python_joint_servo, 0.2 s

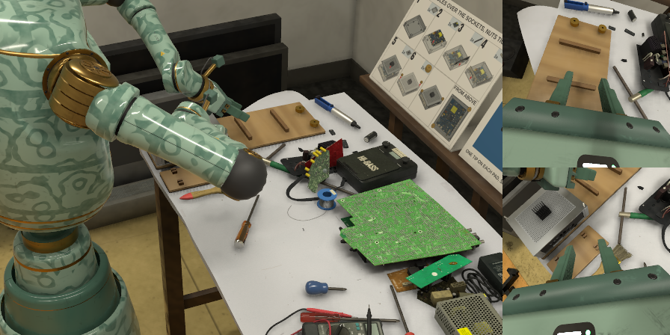R joints 68 37 -99 127 33 -61 -107, 395 -3 118, 44 57 -69, 79 -61 1, 40. L joints 83 36 -117 108 28 -75 -52, 547 159 82, 77 -4 -64, -4 -100 0, 45. Torso joints 319. Base. Camera -200 -1526 1159, 35 75 -56, 91 -42 0
right.servo_j([1.189, 0.646, -1.736, 2.212, 0.582, -1.063, -1.874])
right.gripper.move(0.040)
left.servo_j([1.445, 0.632, -2.046, 1.881, 0.493, -1.307, -0.901])
left.gripper.move(0.045)
torso.move(0.319)
base.move(0.000, 0.000, 0.000)

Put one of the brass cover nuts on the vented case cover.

left.servo_j([1.452, 0.529, -2.031, 1.654, 0.489, -1.148, -0.982])
